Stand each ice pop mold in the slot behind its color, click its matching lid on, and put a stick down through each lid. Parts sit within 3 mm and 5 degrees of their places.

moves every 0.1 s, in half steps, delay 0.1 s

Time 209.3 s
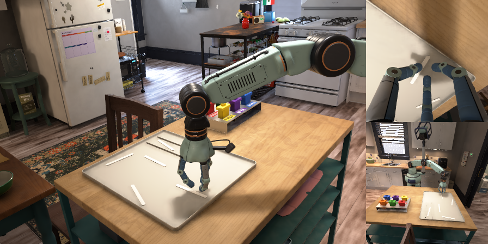C524 R504632438500600500439500421024t500480647i517510646m483510646e587548447

R499546502501500503500
R499540502
R500522500
hold
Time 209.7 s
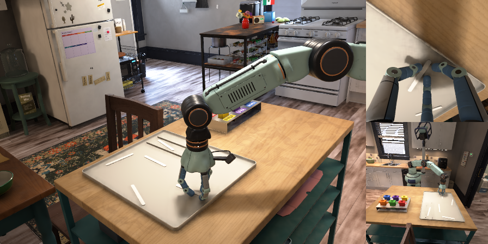C524 R503641439498600501439500421023t500481646i517510646m483510646e587551447

Rt500504501i497498501m504497500
hold
hold
Rt500505500i496498500m504498500
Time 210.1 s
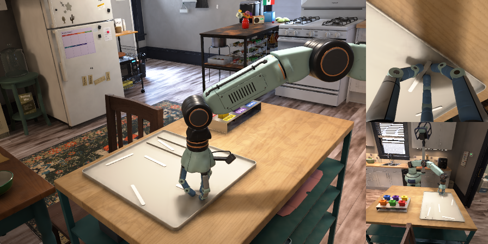C524 R504641439498600501439500421017t500484647i515509646m486508647e586551447

Rt500505500i496498500m504498500
Rt500505500i496498500m504498500
Rt500505500i496498500m504497500
Rt500499500i496497500m500499500
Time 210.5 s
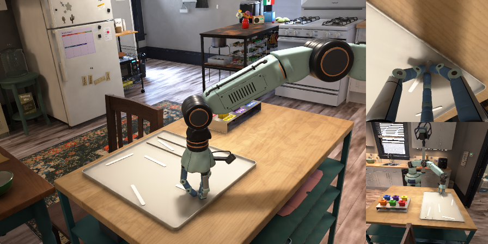C524 R504641439498600501439500421009t500488647i511507647m489507647e586551447

Ri496497500
Ri496497500
Ri496497500
Ri496497500m500501500
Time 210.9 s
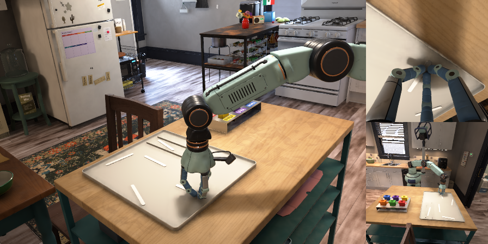C524 R504641438498600501439499420007t500487646i508505646m489506647e587551447

Ri498498500m501500500
Rt500511495i487492491m515492491
Rt500522487i474484478m528484479
R501512503t500528480i467480466m534481467
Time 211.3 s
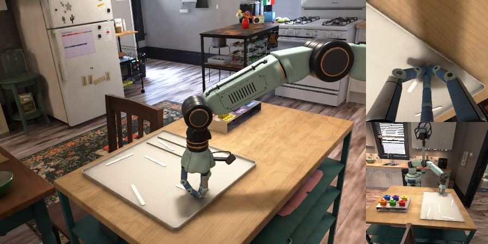C524 R504641438498600501439499421001t500490645i504505646m493505645e587551447

R500504500t500527481m532480469
R500492500i469479467
R500476500
R500458500
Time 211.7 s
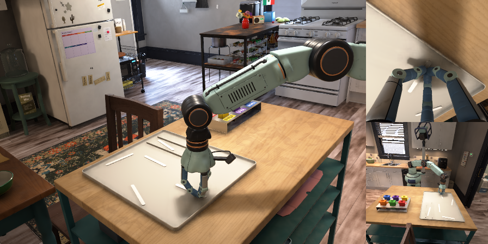C524 R504640439498600501439500421000t500490645i503505645m494505645e587551447

R500454500
R500462500
R500472500
R500486500
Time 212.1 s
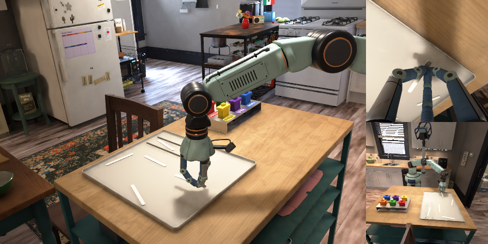C524 R504631439498600501439499421000t500490645i503505645m494505645e588546447

R500494500
hold
hold
hold
R507480532499512502500
